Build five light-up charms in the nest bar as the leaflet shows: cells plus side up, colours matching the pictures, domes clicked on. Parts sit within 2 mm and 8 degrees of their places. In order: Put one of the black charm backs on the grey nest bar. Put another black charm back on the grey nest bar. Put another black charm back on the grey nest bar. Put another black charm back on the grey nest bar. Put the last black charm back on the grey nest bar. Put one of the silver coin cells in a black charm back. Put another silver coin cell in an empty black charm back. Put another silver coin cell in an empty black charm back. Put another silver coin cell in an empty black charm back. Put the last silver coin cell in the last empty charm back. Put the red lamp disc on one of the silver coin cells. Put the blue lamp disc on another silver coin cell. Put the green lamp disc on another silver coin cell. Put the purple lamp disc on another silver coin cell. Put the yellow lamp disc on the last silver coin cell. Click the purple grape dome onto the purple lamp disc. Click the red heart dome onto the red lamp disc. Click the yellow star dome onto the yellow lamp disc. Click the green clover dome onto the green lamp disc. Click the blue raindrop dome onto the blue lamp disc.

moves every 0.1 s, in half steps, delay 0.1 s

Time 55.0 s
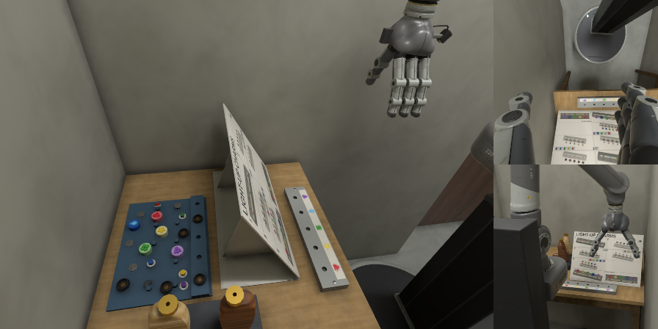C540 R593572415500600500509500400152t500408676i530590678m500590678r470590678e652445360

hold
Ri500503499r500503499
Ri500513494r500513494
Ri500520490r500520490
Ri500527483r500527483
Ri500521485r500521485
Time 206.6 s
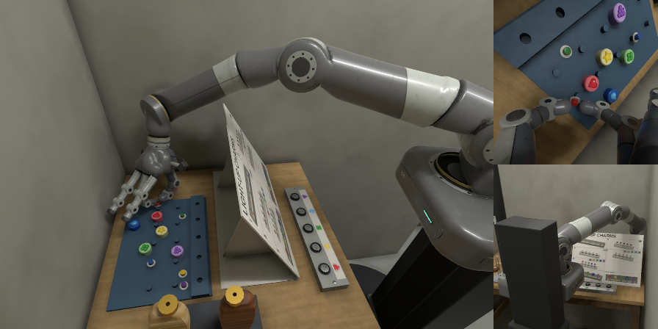C540 R437652384492591460448462423011t500481658i530625656m500516660r470623658e531548391

Rt500504500m500494500
Rt500499500m500499500
Rt500501498i500498502m500496497r500500499
Rt500503497i500493506m500494495r500496503
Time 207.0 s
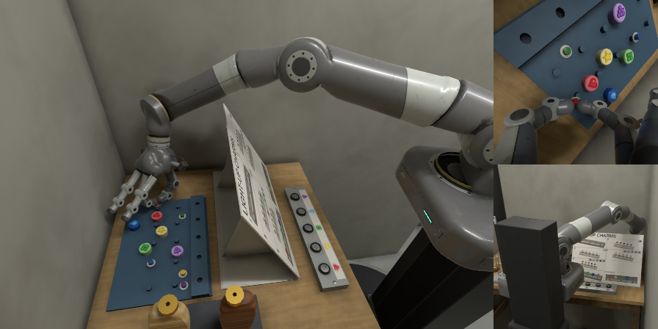C540 R437652384491591460448462423004t500485659i530625656m500512662r470623658e531548391

Ri500493506m500494496r500492506
Rt500504498i500492506r500493506
R500492500i500492506m500494497r500495503
R500482500i500492506r500498501
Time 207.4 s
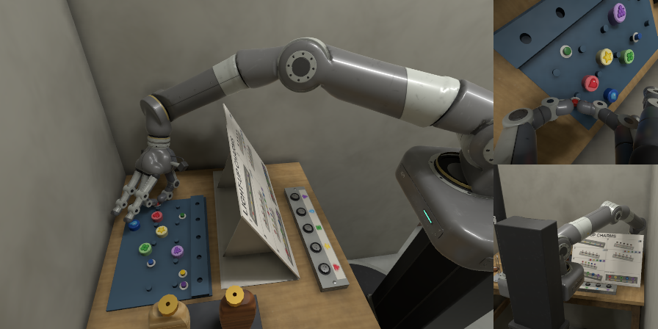C540 R437652384492591460448462423005t500484658i530618663m500512660r470612668e531548391

R502474500i500492505r500497502
R502470500i500492505r500493504
R500472500i500492505
R500480500i500492505
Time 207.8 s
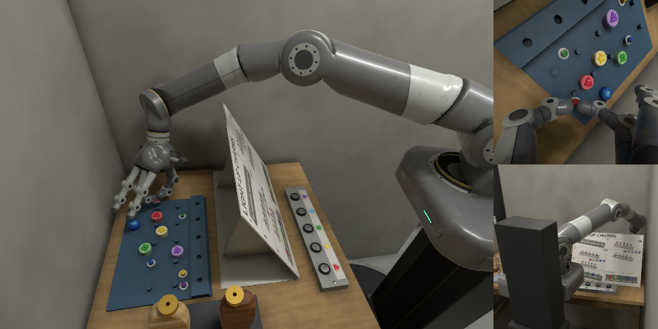C540 R437647384491591460448462423005t500484658i530607670m500512660r470607670e532544391

R500488500i500493504r500495502
hold
Rr500495502
Ri500498501r500495502
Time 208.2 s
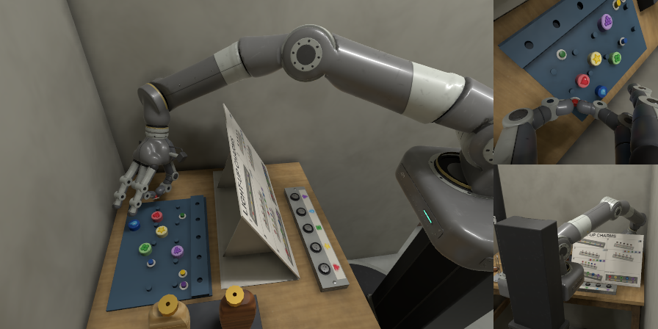C540 R437644384491591460448462423005t500484658i530599675m500512660r470599674e532542391

R500498500
R503490497500504502500e504476493
R508478492502510501500e512450491
R516464488504518501500
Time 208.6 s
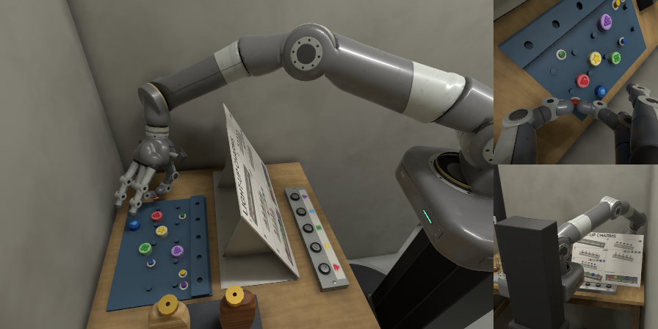C540 R438643384490591460448461424005t500484658i530598675m500512660r470595676e532540390

R521452486504524501500
R529444483504528501500
R532438480506532500500
R534438479506534499500
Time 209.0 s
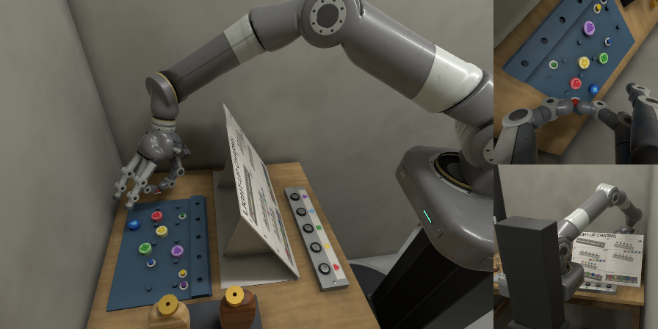C540 R442633381483592465435463433004t500484658i530598675m500512660r470595676e538522387

R534440481506534499500
R534442481506534499500
R534444481508536498500
R534446481508536498500
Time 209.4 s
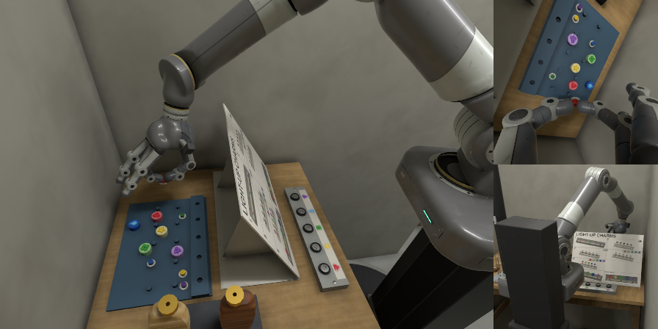C540 R449620377475594475419466452004t500484658i530598675m500512660r470595676e549502378

R534448481505534497500
R535450485505534497500
R535452485507534496500
R534452481507534494500
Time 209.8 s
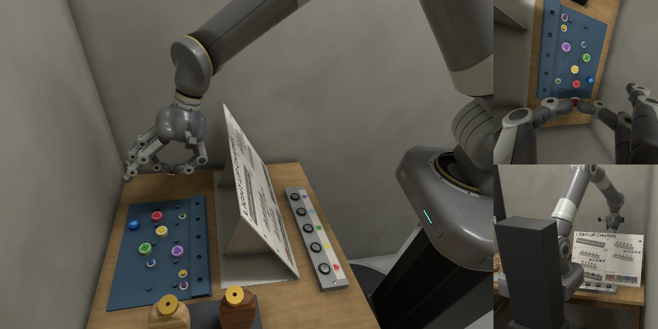C540 R457608373471595487409468475004t500484658i530598675m500512660r470595676e559489366

R534454481507536494500
R537456483507536494500
R539458482507534494500
R537460484507534494500
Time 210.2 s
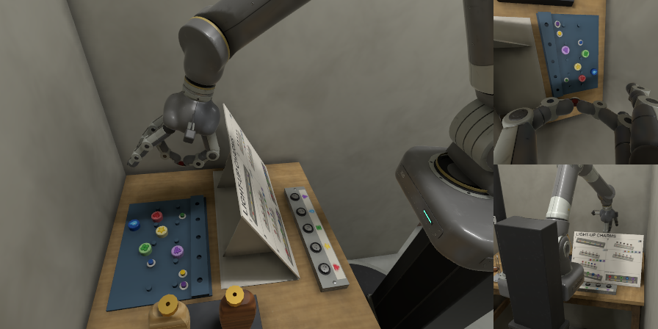C540 R465598369472596500404472500005t500484658i530598676m500512660r470595676e569481354

R539464484504536493500
R539466482504536493500
R541466482506534492500
R543468481504534493500
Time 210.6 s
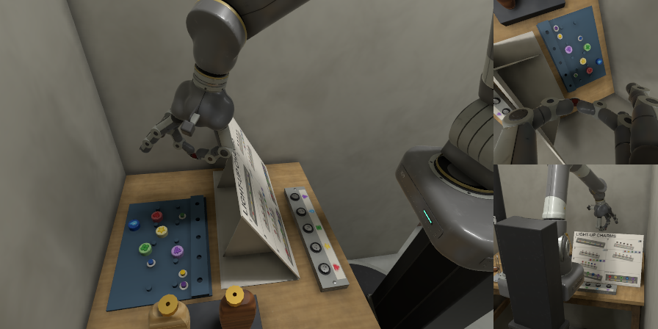C540 R474589366476597510407475526005t500484658i530598676m500512660r470595676e578477347

R543474483504536491500
R545478483504536491500
R545480481504534491500
R548482480502534491500
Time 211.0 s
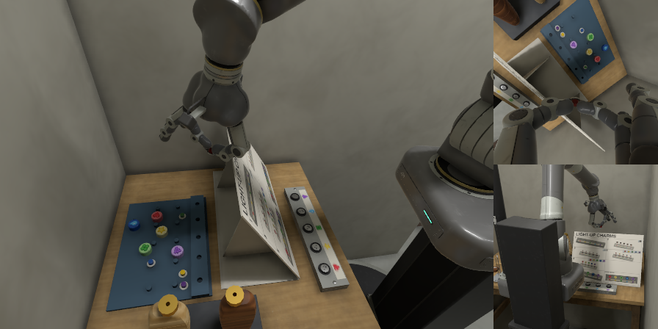C540 R484583362485597517416478550005t500484658i530598676m500512660r470595676e585474344

R549488482502536491500
R549492482502536491500
R549498482502536491500
R549504482500534492500
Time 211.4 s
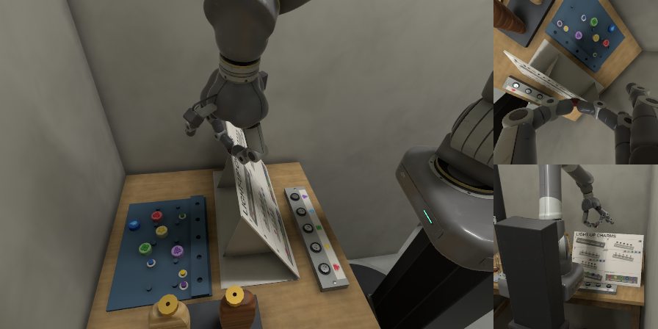C540 R496580357495598521432481571005t500484658i530598676m500512660r470595676e590473343

R548508480500534492500
R549512482500536492500
R547518482498536492500
R545522483498536492500
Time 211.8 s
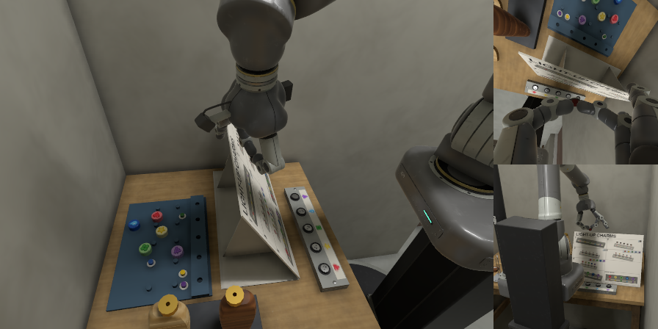C540 R507582353506598520454484587005t500484658i530598676m500512660r470595676e592472342

R545524483498536492500
R543528483496534493500e499502488
R542532485496534493500e497502488
R541534483497536495500
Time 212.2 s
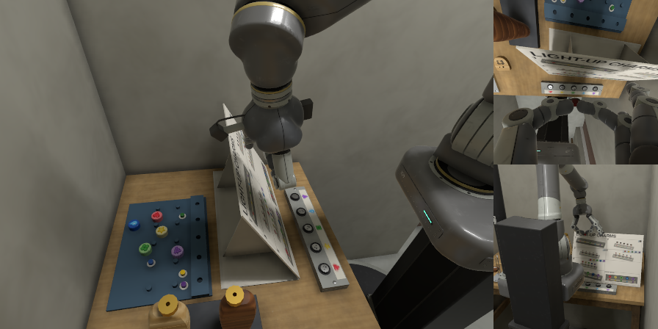C540 R517587349516598515479488597005t500484658i530598676m500512660r470595676e593472341

R540536486497536495500
R538538486495534495500
R538540486495534495500
R536542487495536495500
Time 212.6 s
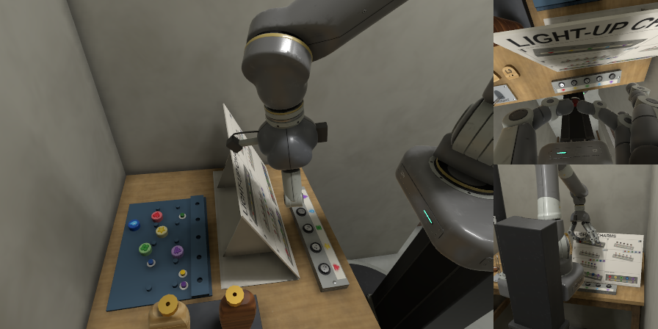C540 R526595345523597507506491599005t500484658i530598676m500512660r470595676e592472340

R536544487495536495500
R536546487495534497500t500505497i500499500m500495498
R536548489493536498500
R536550489493536498500
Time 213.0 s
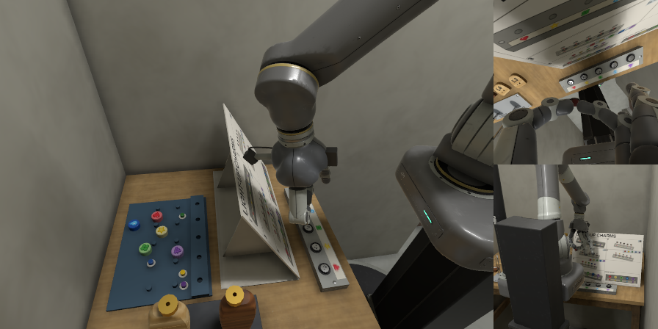C540 R534606342527596497533494594004t500484658i530597676m500512660r470595676e590473339

R534552489494536500500i500498501m500494497
R534552487494536500500
R534554489494534500500
R532558490494534500500
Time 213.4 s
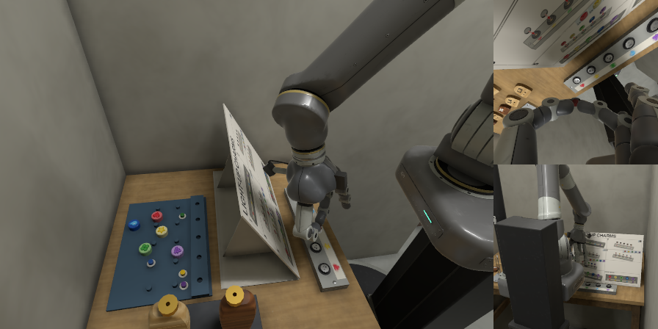C540 R542617338526595485558498581004t500485658i530595676m500512661r470595676e586475338

R532558490494534500500
R529554491494532501500
R525548492496526501500
R520538497496520501500
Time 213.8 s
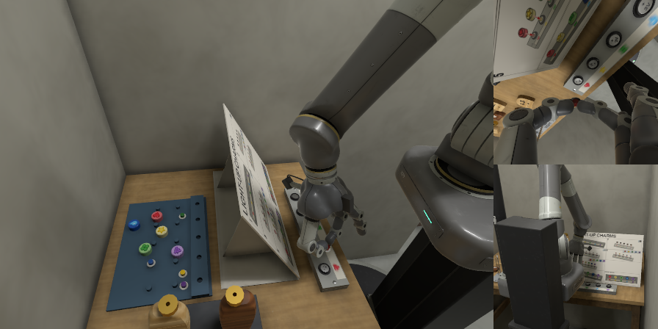C540 R549630336521594474577500563004t500485658i530595677m500512661r470595676e579478336

R512532499498514500500
R504526499
R501524498
R500514500
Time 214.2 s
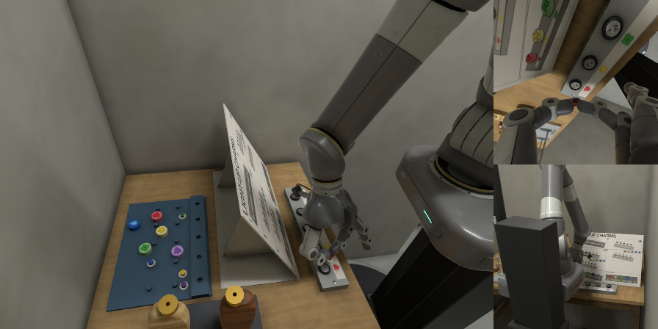C540 R552638335518594471584501555004t500485658i530595677m500512661r470595676e572482336

hold
hold
hold
hold
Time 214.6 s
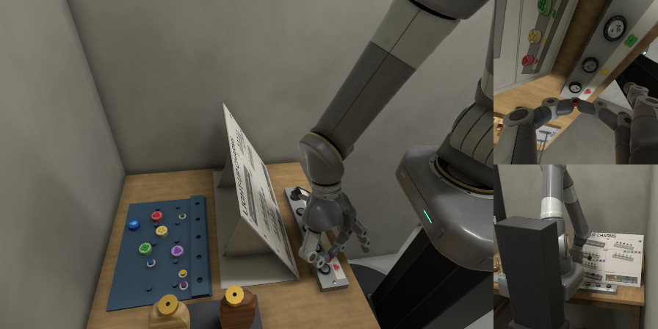C540 R552640335518594471584501555004t500485658i530595677m500512661r470595676e570483335

R496500499 B498500500
R488500501 B495500500
R484500502 B492500500
R480500501 B489500500
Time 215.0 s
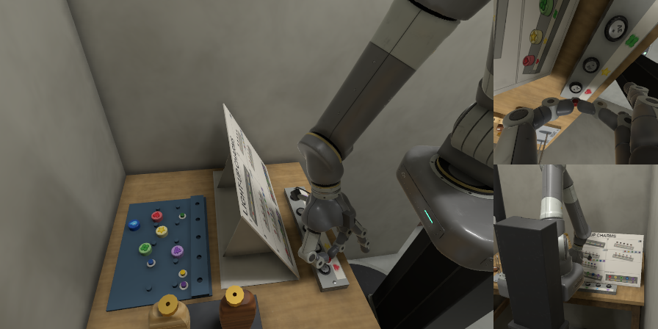C540 R552640335518594471584501555004t500485658i530595677m500512661r470595676e571483335

R475500500 B488500499
R478500501 B488500499
R478500501 B488500500
R480500501 B490500500
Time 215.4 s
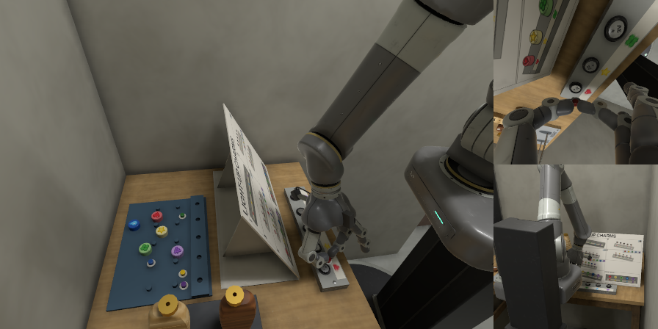C540 R552640335518594471584501555004t500485658i530595677m500512661r470595676e574485334

R485498500 B493500500
R492500500 B496500500
hold
hold
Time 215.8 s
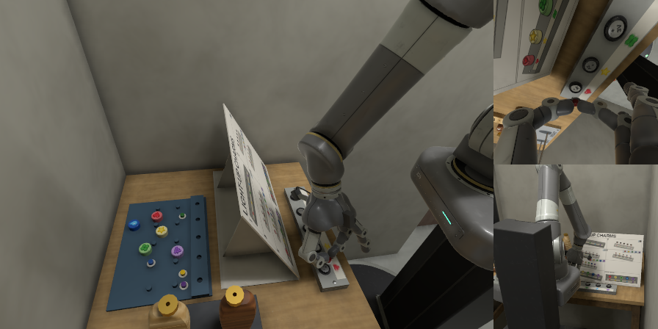C540 R552640335518594471584501555004t500485658i530595677m500512661r470595676e576486334

hold
R500508500
R500516500
R500522500
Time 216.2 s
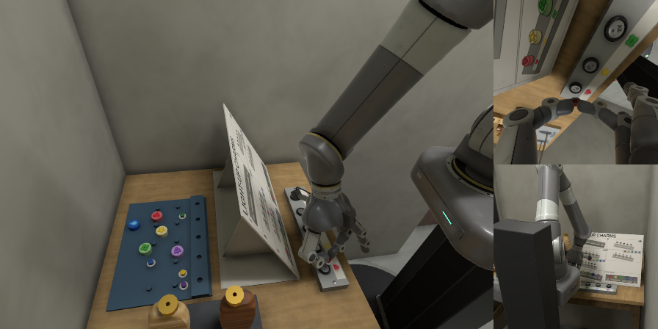C540 R552641335518594471584501555004t500485658i530595677m500512661r470595676e574487333

R500524500
R500524500
R500520500t500503498m500493496
R500514500
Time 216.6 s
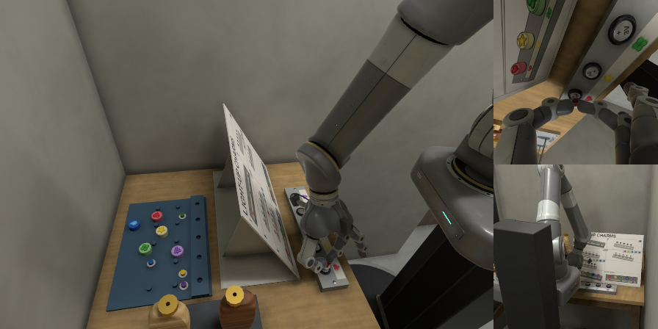C540 R552646335518594471584501555004t500485658i530595677m500512661r470595676e571490333

R500508500t500503499m500495497
R500504502t500501499m500498499
Rt500499500m500501501
R500502500t500498500m500503501
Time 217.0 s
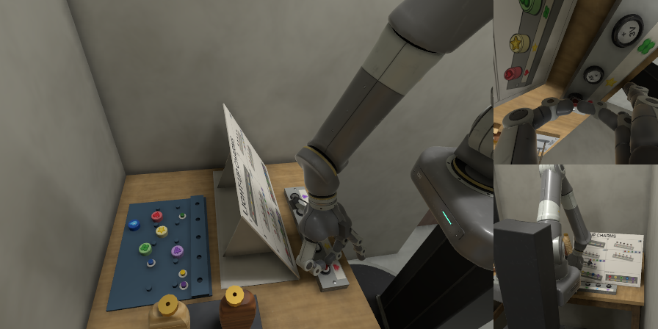C540 R552648335518594471584501555005t500484658i530595677m500512660r470595676e569491333

Rt500496500m500504500
Rt500497500i500504498m500505500r500504498
hold
hold
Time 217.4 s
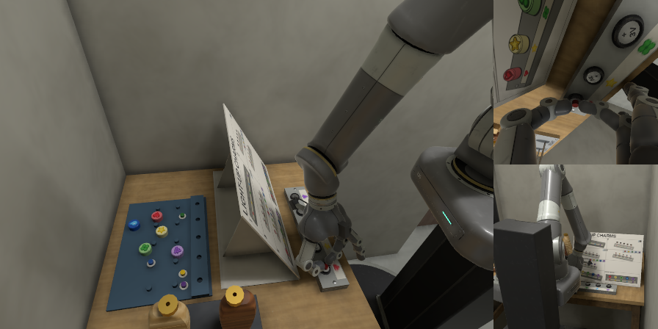C540 R552648335518594471584501555012t500481658i530596676m500516661r470596675e569492333

Ri500503499r500503499
Ri500514492r500513493
Ri500516490m500500499r500519488
Ri500519487m500499499r500518488
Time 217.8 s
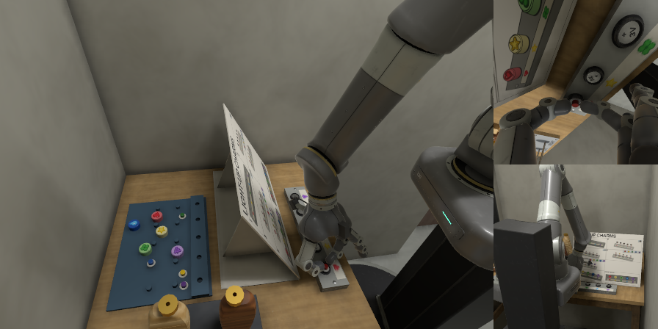C540 R552648335518594471584501555014t500481658i530606671m500518661r470606670e569492333

Ri500514490r500513491
R500498500i500509493r500508494
R500488500i500504496r500504496
R498476500500498500500r500502498
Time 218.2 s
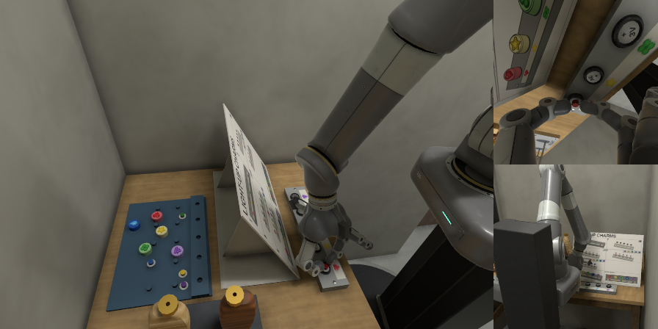C540 R552648335518594471584501555013t500481658i530622659m500517660r470623659e569491333

R488466503502494501500i500503497
R478458503504490501500i500503497
R466444502505484503500
R457432503507478502500
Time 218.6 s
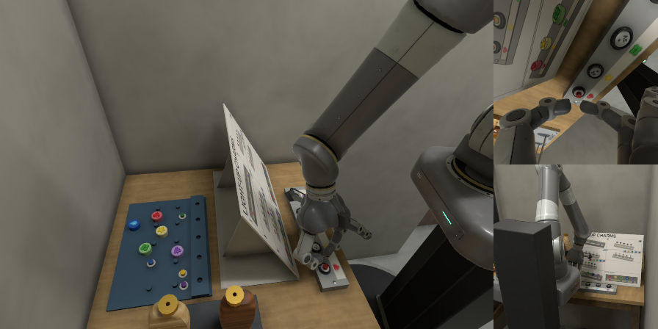C540 R548639336518595474580501560013t500481658i530621660m500517660r470625657e575487332

R450420504509474504500i500503497
R445416504510470506500
R443414502510468506500i500503497
R441414503510468506500i500503497
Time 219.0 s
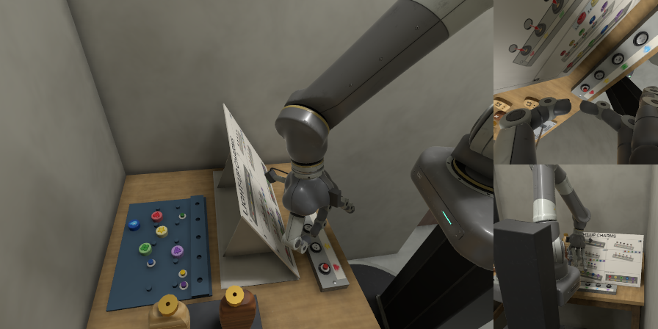C540 R535619337518597486564500577013t500481658i530619662m500517660r470625657e588479332

R438416501508466508500i500503497
R438418501508466508500i500506494
R436418500508466508500
R431422497506466509500
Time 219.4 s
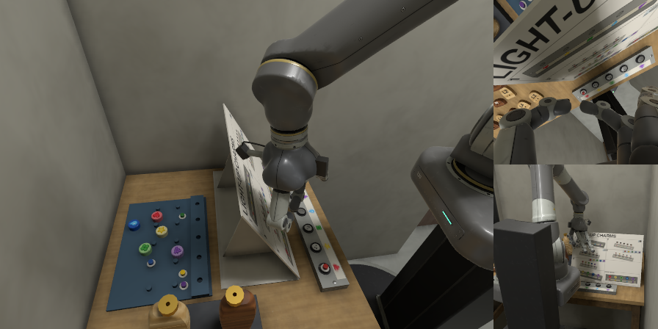C540 R523602338515599495545498589013t500481658i530618663m500517660r470625657e593477334

R427428496506468509500
R423434497505468511500
R414446495505470511500
R408460494504472509500
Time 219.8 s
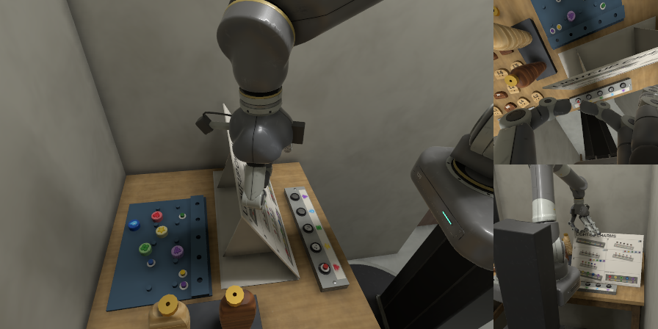C540 R507586337507600502522496598013t500481658i530619662m500517660r470625657e592477334

R399484492502474508500
R399508492502478508500
R404532495
R410550496
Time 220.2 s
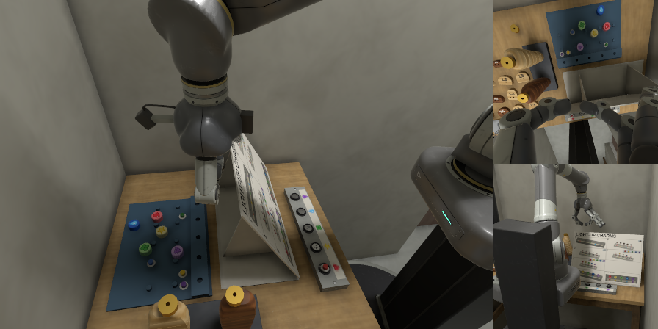C540 R485584336502600506504494600013t500481658i530619662m500517660r470625657e580484330

R417566496499500502500
R425576498
R434582500
R438586501
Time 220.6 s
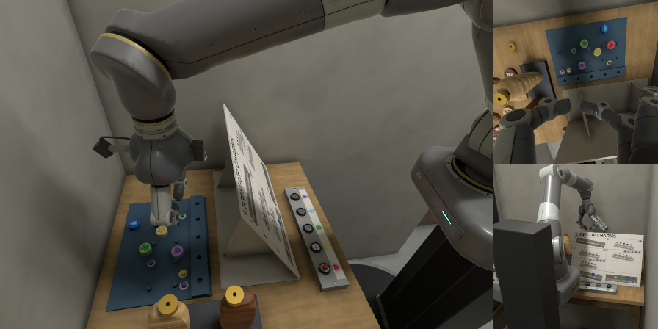C540 R467599335502600506504494600013t500481658i530619662m500517660r470625657e562499328

R443590502
R447592503
R452592504
R455592503
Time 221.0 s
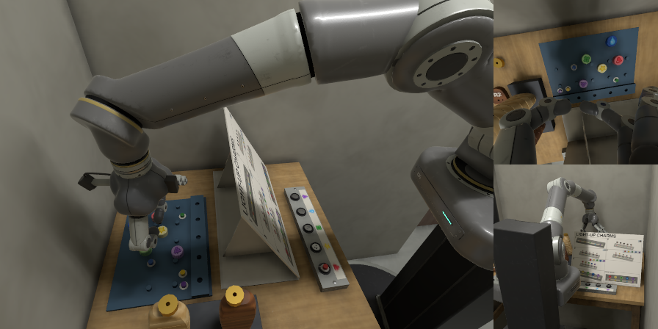C540 R454619336502600506504494600013t500481658i530619662m500517660r470625657e549517329

R464586503
R472574503
R483556504
R490544502
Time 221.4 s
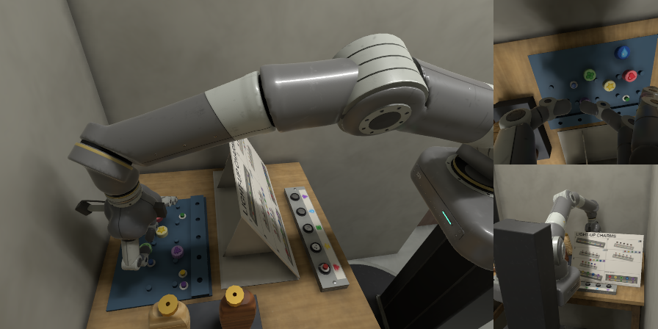C540 R447637337501600506504494600013t500481658i530619662m500517660r470625657e539536332

R494534501
R498526500
R500514500
hold
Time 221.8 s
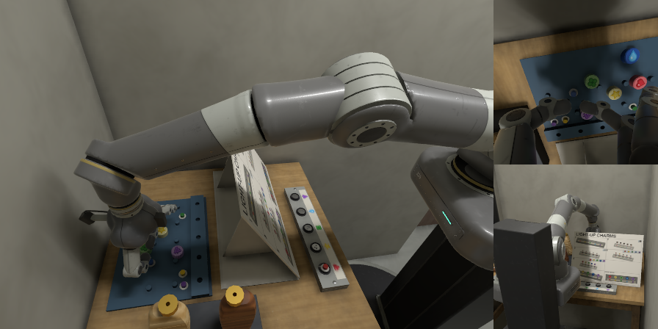C540 R446643337501600505504495600013t500481658i530619662m500517660r470625657e538540332

R500500500
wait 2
R500506500
R500514500
R500522500
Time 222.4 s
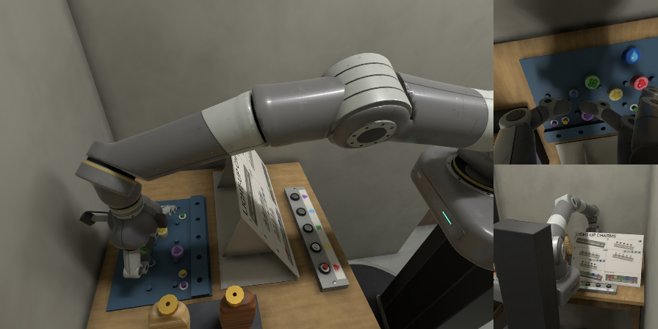C540 R446643337501600505504495600013t500481658i530619662m500517660r470625657e538540332

R500524498
R500522498
R500518498
R500516500
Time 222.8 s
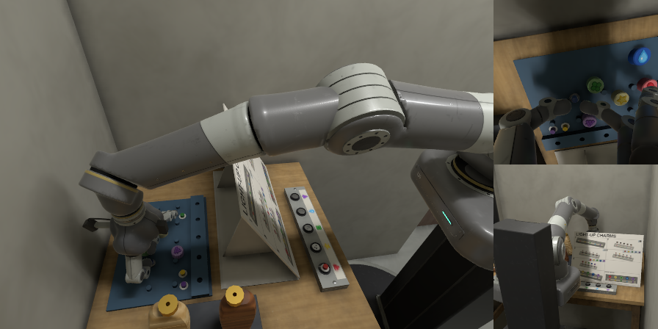C540 R446649337501600505504495600013t500481658i530619662m500517660r470625657e537544332

R500512500
hold
R500500500
Rt500504500m500496500
